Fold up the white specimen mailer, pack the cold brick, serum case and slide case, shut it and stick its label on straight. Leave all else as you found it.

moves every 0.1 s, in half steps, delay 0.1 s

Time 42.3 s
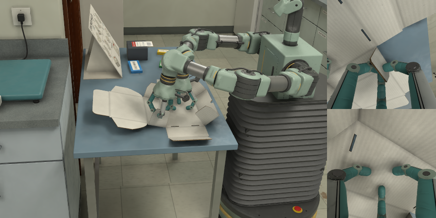C529 R522718646500600500510500401051t500467635i531517635m472517635e543664714 L500705606480598498510500400000t500511633i505496632m494496632e574656578

Ri498501502m497499501 L561494512499500504500
L562504515500500503500
Rt500499502 L560516514500500503500
Rm496500502 L556524513500500503500
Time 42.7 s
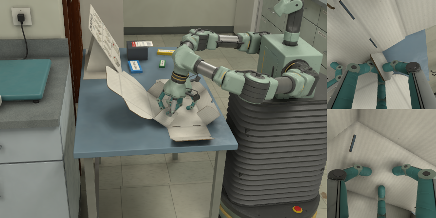C529 R523718646500600500510500401050t500467635i531517635m472516635e543664714 L509704607476597497510500401001t500511633i504496632m493496632e581655571

Rt500498501i497501502 L550532511
Rm495501502 L540534511500500500500
L532536507500500500500
L522538504
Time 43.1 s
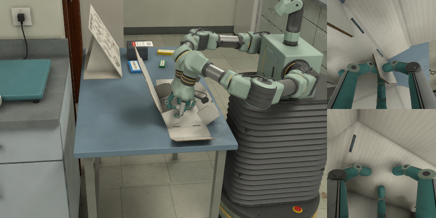C529 R523718646500600500511499401050t500467635i530517635m472516635e543664714 L517708608473596497511500401001t500511632i504495632m493496632e586658565

Rt500498501i497501502 L514542501500502503500
Rm495502502 L504550501
Rt500498501m494502502 L500556500
Rt500498500 L496560499500500497500t500492495
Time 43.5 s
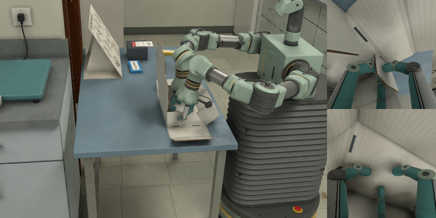C529 R523718646500600499511499401051t500467635i529517635m471516635e543664714 L519712608471596497510500401001t500511632i505495632m494496631e587661563

L497558500
Rm495503502 L499554502
L502544501
R496518505t500499500m496504502 L502534501
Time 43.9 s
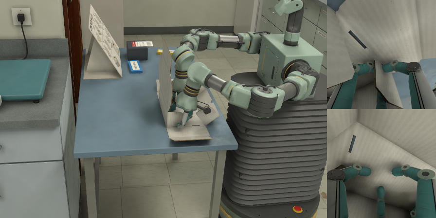C529 R523718646501600499510499401051t500466634i529517635m470516634e543664714 L518718608472596497510500401001t500511631i504495632m493496631e587665563

Ri499501502 Lt500491495
Rm496504503
Ri500500503
hold
Rm497504503
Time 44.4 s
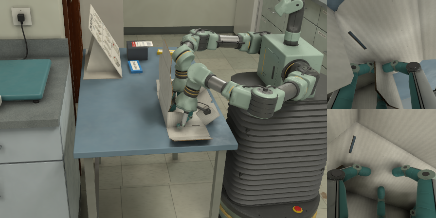C529 R523718647500600499510499401052t500466634i528518634m470516634e543664714 L519718608472596498510501401001t500511631i504495631m493496631e587666563

R498496503t500497503i509505512m488509512
R500456503t500489509i513507514m485512514
R504416501t500489511i515508514m483512513
R510388497i516508508m484510507
R518370506t500498504i503501501m499500501
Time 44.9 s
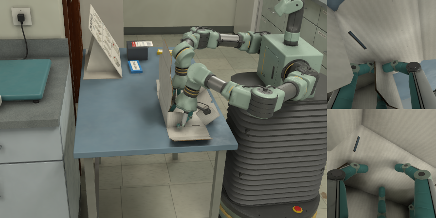C529 R523711647500600500510500400082t500455644i542525649m455528648e545657713 L518719608472596498510501401001t500511631i504496631m493496631e587665563

R532376524i498498497m505495498
R546394548t500499501i496497497m507494498
R558420572500498500500m504497498
R562450593500496503500t500499500m502499499
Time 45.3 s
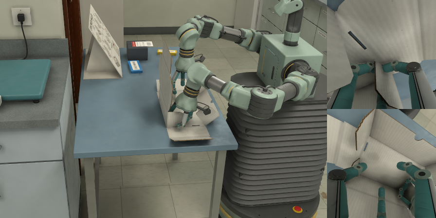C529 R528692651500600500510500401079t500454647i541524647m458524647e547644719 L518719608472596498510501401001t500511631i504496631m493496631e587665563

R560478609501492506500
R552506613499492507500
R544534607501492506500e481538609
R531544584500494503500e485542585
